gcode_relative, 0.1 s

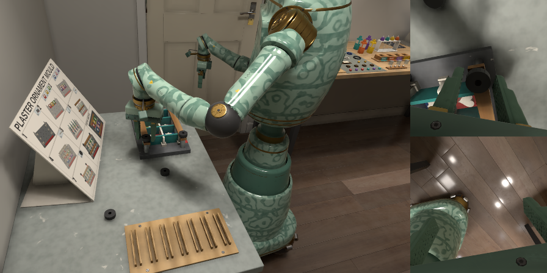R 355 -384 -9, 0 0 -100, 0 -100 0, 110. L 454 305 85, -1 0 -100, 100 2 -1, 39. Base. Camera 201 1098 679, 6 -82 -58, -99 -13 8

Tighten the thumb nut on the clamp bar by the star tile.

T2 G91 G1 X0.0 Y-0.4 Z-0.2 A0.2 B0.1 C12.0 S38.8
